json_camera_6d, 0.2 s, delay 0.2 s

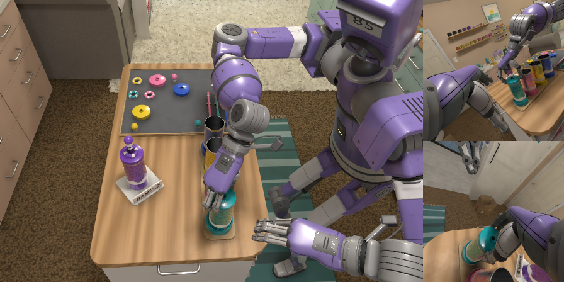R 26 141 790, -5 64 76, -58 60 -54, 59, tips 15 6 124, 24 81 126, 6 80 125, -10 43 56. L 152 201 660, -33 34 88, 87 47 14, 96, tips 15 12 123, 21 -106 124, 4 -106 125, -13 -107 122. Base. Camera 849, 5 -64 -76
{"right": {"position": [0.026, 0.141, 0.790], "rotation": [0.811, 0.472, -0.346, -0.583, 0.603, -0.544], "gripper": 0.059, "thumb": [0.015, 0.006, 0.124], "index": [0.024, 0.081, 0.126], "middle": [0.006, 0.080, 0.125], "ring": [-0.010, 0.043, 0.056]}, "left": {"position": [0.152, 0.201, 0.660], "rotation": [0.369, -0.812, 0.452, 0.868, 0.475, 0.143], "gripper": 0.096, "thumb": [0.015, 0.012, 0.123], "index": [0.021, -0.106, 0.124], "middle": [0.004, -0.106, 0.125], "ring": [-0.013, -0.107, 0.122]}, "base": [0.000, 0.000, 0.000]}

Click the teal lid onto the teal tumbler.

{"right": {"position": [0.026, 0.140, 0.789], "rotation": [0.811, 0.472, -0.346, -0.583, 0.603, -0.544], "gripper": 0.080, "thumb": [0.015, -0.003, 0.124], "index": [0.024, 0.096, 0.126], "middle": [0.006, 0.095, 0.125], "ring": [-0.010, 0.041, 0.062]}, "left": {"position": [0.152, 0.201, 0.660], "rotation": [0.369, -0.812, 0.452, 0.869, 0.475, 0.143], "gripper": 0.096, "thumb": [0.015, 0.012, 0.123], "index": [0.021, -0.106, 0.124], "middle": [0.004, -0.106, 0.125], "ring": [-0.013, -0.107, 0.122]}, "base": [0.000, 0.000, 0.000]}
